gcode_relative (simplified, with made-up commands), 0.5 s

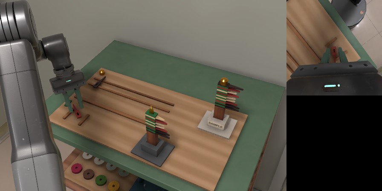R 545 222 875, -24 -24 -94, -72 70 0, 28. Base. Camera -165 -300 1655, 70 26 -66, 31 -95 -4

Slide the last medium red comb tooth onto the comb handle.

G91 G1 X-0.2 Y-1.6 Z0.2
